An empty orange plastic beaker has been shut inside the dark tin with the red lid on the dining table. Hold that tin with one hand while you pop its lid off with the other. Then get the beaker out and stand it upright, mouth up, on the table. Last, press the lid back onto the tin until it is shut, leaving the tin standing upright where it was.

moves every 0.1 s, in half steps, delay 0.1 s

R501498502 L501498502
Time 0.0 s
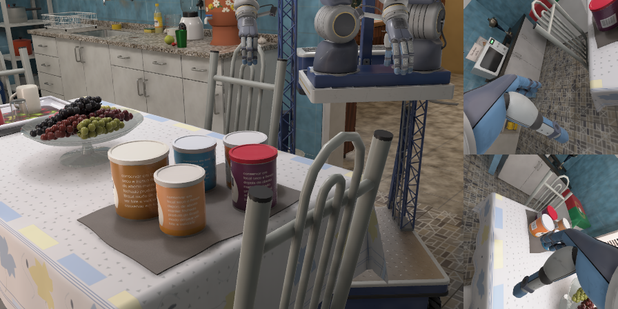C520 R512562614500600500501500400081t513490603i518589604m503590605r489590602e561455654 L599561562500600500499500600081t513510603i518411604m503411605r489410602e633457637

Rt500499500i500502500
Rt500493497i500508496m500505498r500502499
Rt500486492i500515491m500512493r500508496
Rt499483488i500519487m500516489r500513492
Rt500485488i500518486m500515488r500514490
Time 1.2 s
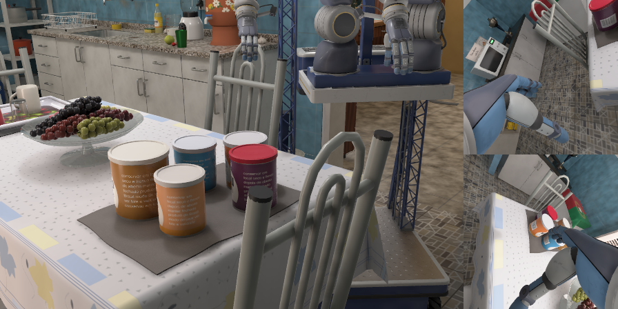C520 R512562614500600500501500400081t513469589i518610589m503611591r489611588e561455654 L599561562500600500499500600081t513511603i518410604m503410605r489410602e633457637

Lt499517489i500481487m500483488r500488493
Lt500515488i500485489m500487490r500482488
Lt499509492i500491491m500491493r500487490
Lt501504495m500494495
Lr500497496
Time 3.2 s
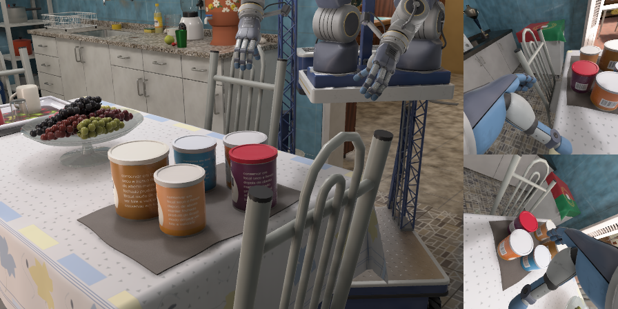C520 R510557555500600501475501403081t513473593i517606593m503607594r489607591e555462629 L568567531435575510510496599081t513524596i518397596m503397596r489396593e616477606

R498488396498514501500 L449512447504504539500
R497488398500514500500 L449512447502502537500
R497488398500514500500 L449512447502502537500
R498488396498514501500 L449514447503504537500
R497488400498514501500 L449514445503504537500e492590444
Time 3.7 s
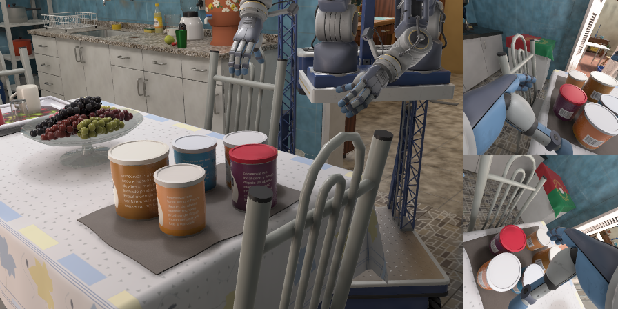C520 R509554526500600501462501407081t513473593i517606593m503607594r489607591e560472607 L553570516414548515515497599081t513524595i518397596m503396596r489396593e615496590

R497490406498512501500 L447514446504504539500e492598448
R499490420500510500500 L445514448503504537500
R500492441500508500500 L452512450503502535500
R500494466498506501500 L459508458502502531500
R498496488 L471506469501502523500
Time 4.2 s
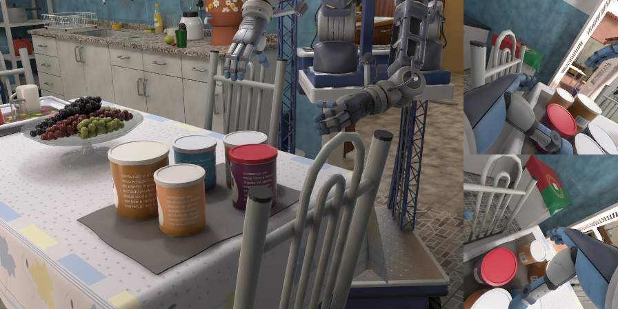C520 R508552505500600501454501411081t513473593i517606593m503607594r489607591e563484593 L539574502403517520520499598081t513524595i518397596m503396596r489396593e614522578

L484502482500500513500
hold
L498498501501500502500
hold
hold
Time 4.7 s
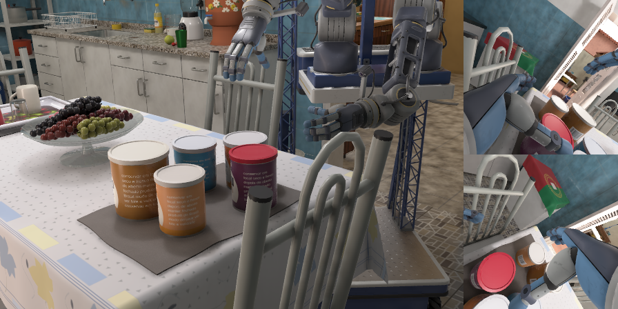C520 R508552504500600500453500412081t513473593i517606593m503607594r489607591e563484593 L535574498402508521521500598081t513524595i518397596m503396596r489396593e614529577

R503498503
hold
L501494504
hold
L501496504
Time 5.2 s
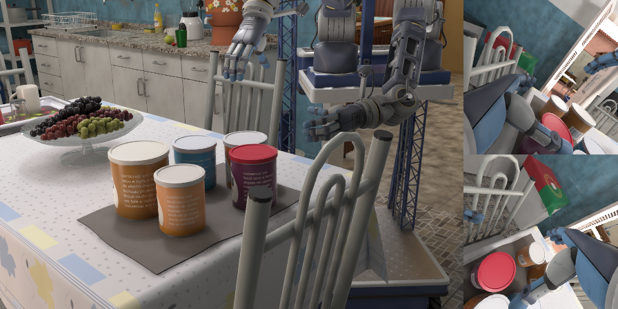C520 R508552504500600500453500412081t513473593i517606593m503607594r489607591e563484593 L535574498402508520520500598081t513524595i518397596m503396596r489396593e614529577

R501498502
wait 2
R501504502e503510497 L503504503e498508501
R501516502e503524497 L503516501e498520501
R501530502e501536497 L501530502e500536500
R499542503e499544498 L501542502e500546500
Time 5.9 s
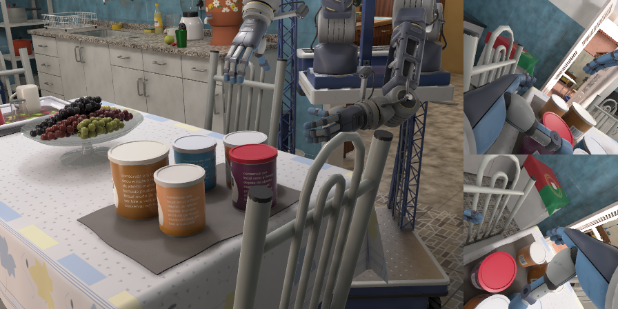C520 R508555504500600500453500412081t513473593i517606593m503607594r489607591e563488592 L536577498402509520520500598081t513524595i518397596m503396596r489396593e613532577

R501552502e499548496 L501552502e499554498
R501546504e499546498 L501548502e499550498
R501540504e499544498 L501542502e502546499
R501538502e499544498 L501538502e500542500
R501540502e499544498 L501538502e500542500
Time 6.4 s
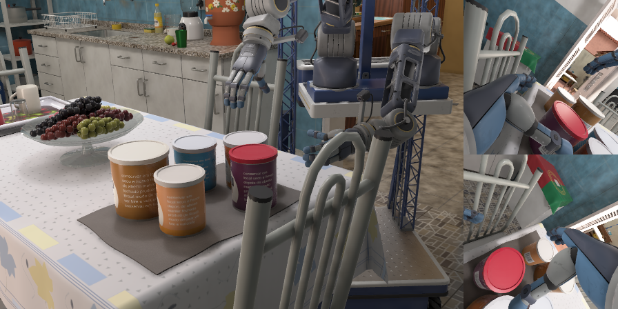C520 R508568504500600500453500412081t513473593i517606593m503607594r489607591e563500592 L536590498402508520520500598081t513524595i518397596m503396596r489396593e613545577

R501540502e499544498 L501538502e500542500
R501536502e499542498 L501536502e500540500
R501536502e499540498 L501536502e500540500
R501532502e500540500 L501534504e500538500
R501534502e500542500 L501534502e500538500
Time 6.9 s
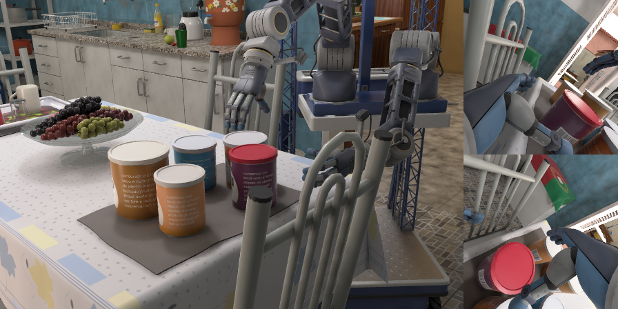C520 R508579504500600500453500412081t513473593i517606593m503607594r489607591e563511592 L535601498402509520520500598081t513524595i518397596m503396596r489396593e613556577

R501530502e500540500 L501528502e500536500
R501518504e503530501 L501518502e501524502
Re502514499
hold
hold
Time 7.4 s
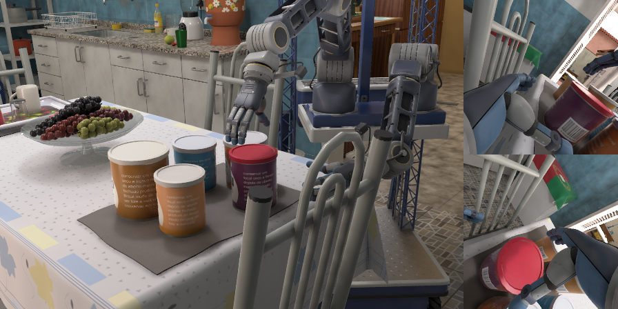C520 R508584504500600500453500412081t513473593i517606593m503607594r489607591e564516592 L536606498402508520520500598081t513524595i518397596m503396596r489396593e613561577

hold
hold
R502512499 L483500506
R504526499 L461504510
R504532501501500502500 L444506514
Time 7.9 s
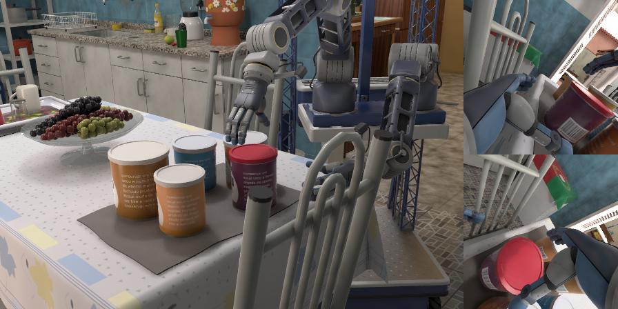C520 R508586504500600500453500412081t513473593i517606593m503607594r489607591e563517592 L533607499402509520520500598081t513524595i518397596m503396596r489396593e611563578

R503528501 L437506514
R503524501 L441506513
R501522502 L447504513
R501520502 L453502511
R501518502 L453502511
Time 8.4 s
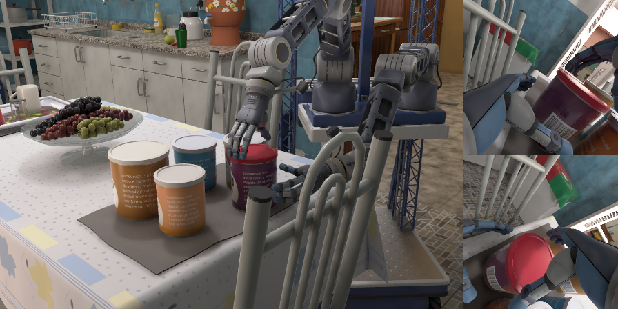C520 R509594503499600500453500412081t513473593i517606593m503607594r489607591e563519590 L517609502403509521521500598081t513524595i518397596m503396596r489396593e604571581

R501510502 L459502511
L468500510
L483498506
hold
hold
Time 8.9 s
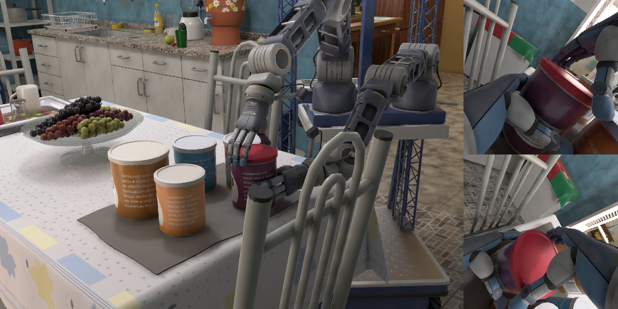C520 R509596503499600500453500412081t513473593i517606593m503607594r489607591e563520590 L509609504402508520521500598081t513524595i518397596m503396596r489396593e601577582

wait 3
R503494503
hold
R501496504
hold
hold
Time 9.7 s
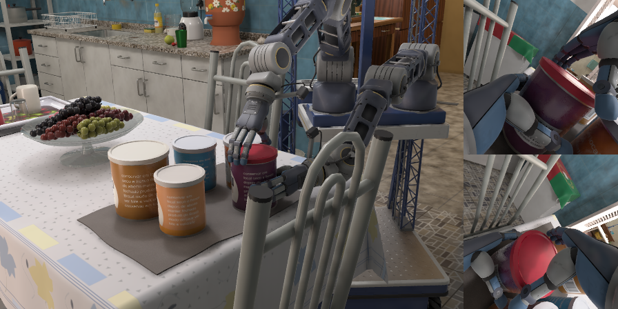C520 R509596504499600500453500412081t513473593i517606593m503607594r489607591e563519590 L509609503402508520520500598081t513524595i518397596m503396596r489396593e601577582

Rt500503502i500495504m500494504r500495504
Rt500509507i500489508m500488508r500489508
Rt500511507i500488508m500488508r500488508
Rt500509506i500491506r500490507
Rt500499500i500501499m500495503r500495503
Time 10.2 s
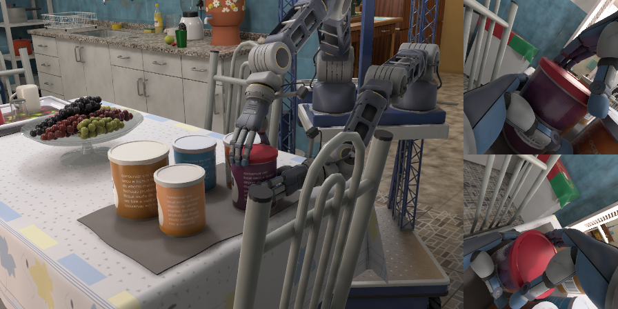C520 R509595504499600500453500412081t513479598i518599599m503596602r489595599e563519590 L509609503402508520520500598081t513524595i518397596m503396596r489396593e601577582

Rt500499499i500493503m500499500r500496502
Rt500510503i500487505m500496500
Rt501523507i500481506m500494500
Rt501525508m500492501
Rt501525507i499479506m500489503r500495501
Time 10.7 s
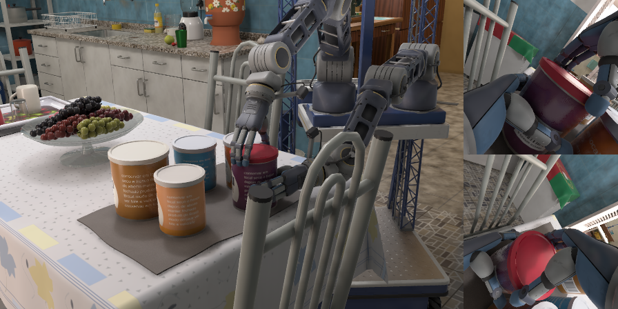C520 R509595504499600500453500412081t513481599i518595601m503592603r489592601e563519590 L509609503402508520520500598081t513524595i518397596m503396596r489396593e601577582

Rt501528506
R501502502r500497501
R501504502t500528506r500494502 Lt499500499
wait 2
R503504503500500500500 Lt500499501
hold
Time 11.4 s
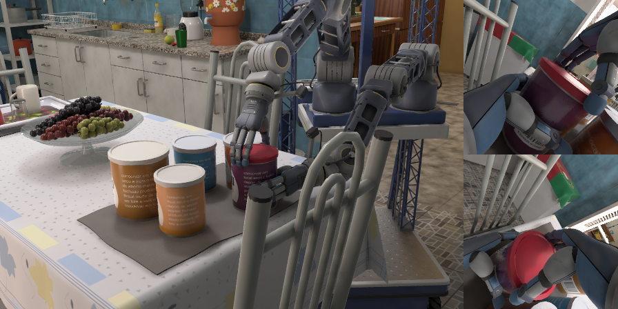C520 R509595504500600500453500411081t514482600i517596601m503591604r489590602e563520590 L509609504402508520520500598081t512526594i518397596m503396596r489396593e601577582

Rt498527505i500479506r502495501 Lt500502499i500508505m500505504r500507504
Lt500503498i500514509m500511508r500513508
Li500514508m500512508r500513508
Li500507504m500513505r500512505
Lt500492505i500507502m500501499r500504502
Rt497526505r501493502 Lt501475511i499518504m500504499
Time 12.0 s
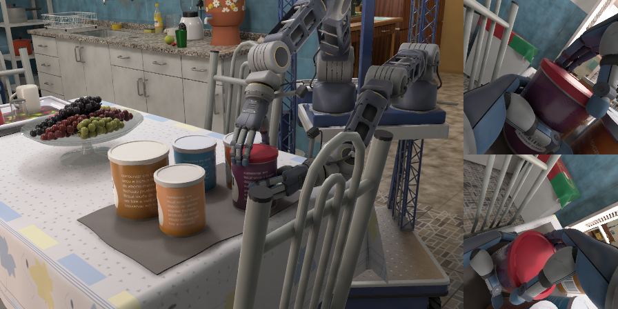C520 R509595504500600501453500412081t514482600i518596600m503592604r489590602e563519590 L510609503402508520520500598081t512528592i518405602m503410605r489411602e601577582

R502506499 Lt503458513i499529505m500510500r500505501
Lt504456508i499530503m500512501r500509502
Lt503458505i499533503m500516502r500509502
Rt499526505r501495501 Lt502454502i499537503m500517502r500509502
Lt500450500i499540501m500521502
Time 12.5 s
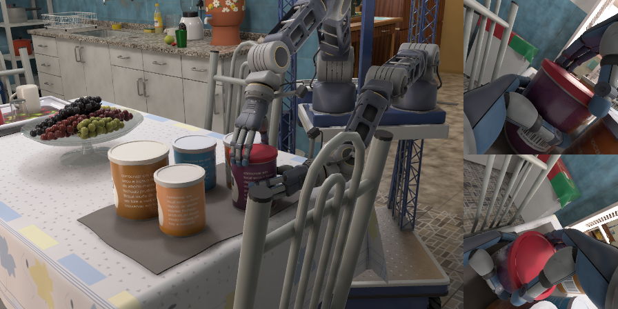C520 R509595504500600501453501412081t511482600i518596601m503592604r489591601e562520590 L510609503402508520520500598081t513516601i517412604m503412604r489413603e601577582

hold
Rt501525505i499479506 Lt500451500
R504502501493500504500 L496500506
R504498501489500506500 L496502506
R505494503487500506500 L496504506t499452500r501509502
R503490503488500508500 L496506506
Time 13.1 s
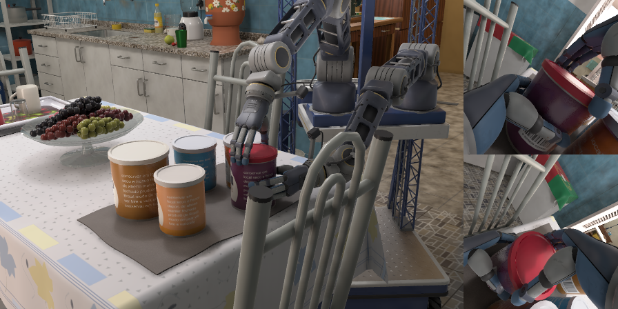C520 R509595504498600496454495412081t511483600i518596601m503593604r489591601e562518592 L510609503402508521521501598081t513515602i518412604m504412605r490412603e601578582

R503486501488500508500 L496510506t499454500
R503484501487500506500 L497512505t499458501i498536501
R503482501489500506500t502524505m500487501 Lt499460502i498536502
R504482499491500505500 L499514504t499457501i497540501m498522500
L499510504503500497500
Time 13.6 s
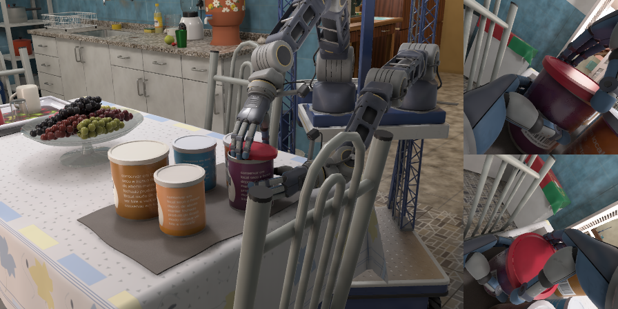C520 R509592504494599489454488412081t515483600i518595601m503593604r489590601e562514595 L509610503402508520521501598081t515512602i519412604m504412605r490413603e601579582

Rt497524505r501491502 Lt496465502i498533502m500518501r500508502
Lt495474503i499528503m500515501r500507501
Lt495483502i499522503m500512501r500505501
Rt495524505i499481506m501489502r502492502 L501498502500500500500t496489502i499516503m500508501r500503501
Lt496492501i498513502m500506500r500502500
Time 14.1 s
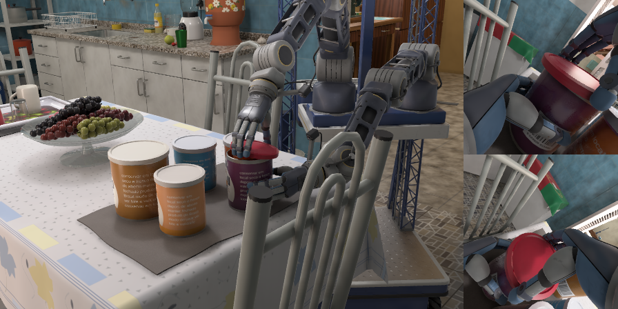C520 R509592504493599488454487412081t515482600i518595601m503592604r489589602e562514595 L509610503402508520521501598081t514514602i519414605m504413606r490414603e601579582

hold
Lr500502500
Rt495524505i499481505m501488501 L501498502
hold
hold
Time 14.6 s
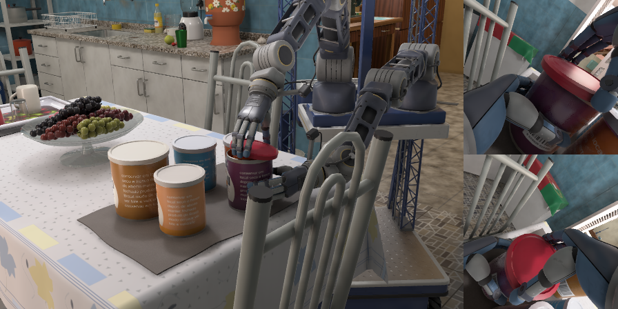C520 R509592504493599488454487412081t513482600i518595602m503592604r489589602e562514595 L509610503402508520521501598081t513515601i518414605m504413605r490414603e601579582

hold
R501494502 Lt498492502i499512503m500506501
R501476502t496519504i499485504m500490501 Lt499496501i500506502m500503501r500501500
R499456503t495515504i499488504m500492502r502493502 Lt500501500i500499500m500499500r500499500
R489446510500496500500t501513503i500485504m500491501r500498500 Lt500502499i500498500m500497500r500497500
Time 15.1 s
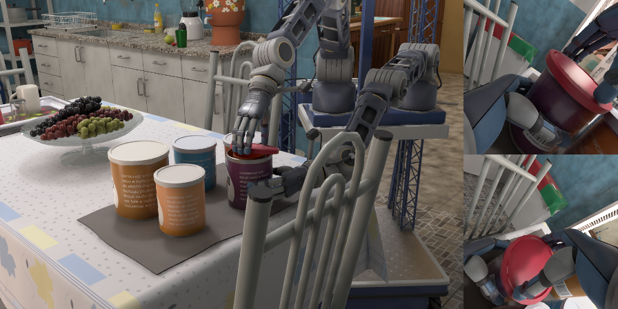C520 R509588504494599488454487412074t509496604i517582605m504584605r491583603e563513596 L509610503402509520521501598081t514516601i519413605m504413606r490414603e601579582

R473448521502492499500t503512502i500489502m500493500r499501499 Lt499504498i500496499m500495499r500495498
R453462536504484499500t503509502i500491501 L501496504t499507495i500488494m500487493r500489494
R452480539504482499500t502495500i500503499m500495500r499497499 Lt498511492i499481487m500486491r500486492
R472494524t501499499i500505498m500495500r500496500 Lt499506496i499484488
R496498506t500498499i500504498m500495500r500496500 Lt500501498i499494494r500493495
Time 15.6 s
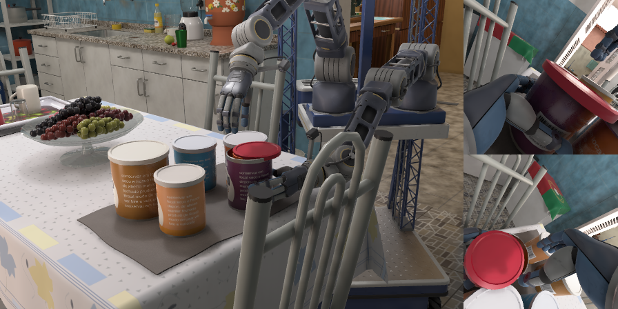C520 R500580511495599490464489407063t513501605i517577606m504575605r490581602e554510603 L509610503402509520520501598081t512527594i518396595m504398598r490399596e601578582

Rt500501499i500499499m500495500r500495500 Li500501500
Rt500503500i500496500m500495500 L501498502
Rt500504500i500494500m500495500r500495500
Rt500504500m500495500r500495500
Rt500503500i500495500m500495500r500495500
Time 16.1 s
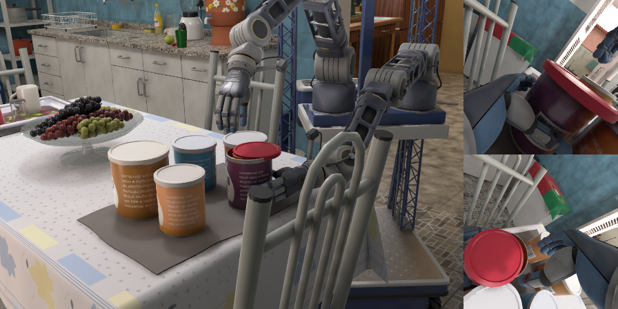C520 R500580511495599490464489407052t513505605i517572605m504568605r490574602e554510603 L509610503402509520521501598081t513525594i518396595m504397597r490396593e601579582

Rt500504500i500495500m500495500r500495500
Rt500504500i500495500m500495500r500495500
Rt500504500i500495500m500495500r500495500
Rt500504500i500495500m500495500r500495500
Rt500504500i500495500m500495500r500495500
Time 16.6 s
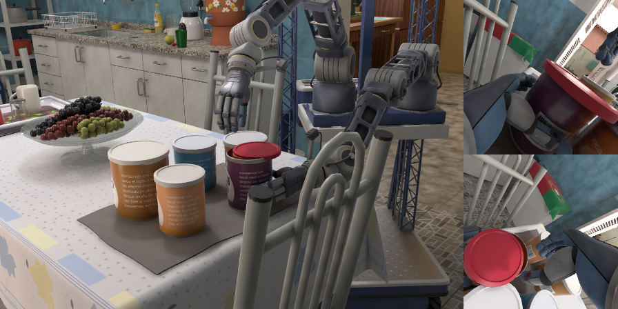C520 R500580511495599490464489407039t513510605i517565605m504560605r490567602e554510603 L509610503402509520521501598081t513525594i518397595m504397597r490396593e601579582

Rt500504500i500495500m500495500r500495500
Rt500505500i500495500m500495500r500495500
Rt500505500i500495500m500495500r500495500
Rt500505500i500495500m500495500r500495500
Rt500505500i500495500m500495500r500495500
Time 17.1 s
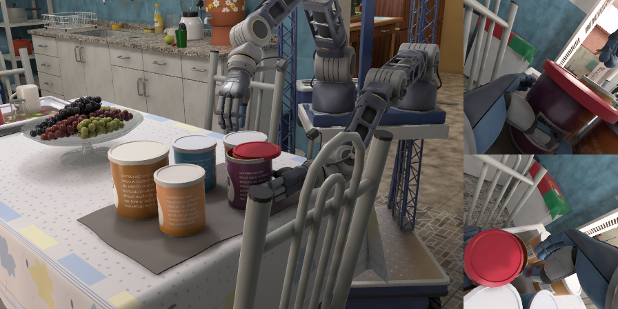C520 R500580510495599490464489407025t513517605i517557605m504552605r490559602e554510603 L509610503402509520521501598081t513525594i518397595m504397597r490396593e601579582

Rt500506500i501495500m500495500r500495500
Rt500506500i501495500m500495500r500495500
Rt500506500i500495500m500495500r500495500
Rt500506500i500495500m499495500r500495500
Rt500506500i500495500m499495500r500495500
